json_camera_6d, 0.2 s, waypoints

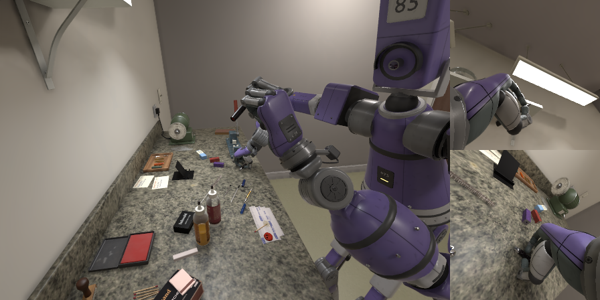R 91 90 1028, 15 82 56, -84 -19 51, 5, tips 17 32 106, 18 61 108, 6 43 74, -10 40 66. L 44 -106 416, -60 -45 66, 18 73 66, 0, tips 19 -36 106, 19 -53 108, 6 -45 63, -11 -44 56. Camera 503, -4 -91 -41
{"right": {"position": [0.091, 0.090, 1.028], "rotation": [-0.525, 0.543, -0.655, -0.838, -0.194, 0.510], "gripper": 0.005, "thumb": [0.017, 0.032, 0.106], "index": [0.018, 0.061, 0.108], "middle": [0.006, 0.043, 0.074], "ring": [-0.010, 0.040, 0.066]}, "left": {"position": [0.044, -0.106, 0.416], "rotation": [0.778, -0.517, 0.357, 0.183, 0.731, 0.658], "gripper": 0.000, "thumb": [0.019, -0.036, 0.106], "index": [0.019, -0.053, 0.108], "middle": [0.006, -0.045, 0.063], "ring": [-0.011, -0.044, 0.056]}}

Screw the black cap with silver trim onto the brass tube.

{"right": {"position": [0.091, 0.091, 1.028], "rotation": [-0.524, 0.544, -0.655, -0.838, -0.194, 0.510], "gripper": 0.002, "thumb": [0.017, 0.034, 0.106], "index": [0.018, 0.056, 0.108], "middle": [0.006, 0.043, 0.074], "ring": [-0.010, 0.040, 0.066]}, "left": {"position": [0.044, -0.106, 0.416], "rotation": [0.778, -0.517, 0.357, 0.184, 0.731, 0.658], "gripper": 0.000, "thumb": [0.018, -0.043, 0.104], "index": [0.021, -0.045, 0.100], "middle": [0.006, -0.045, 0.062], "ring": [-0.010, -0.043, 0.055]}}
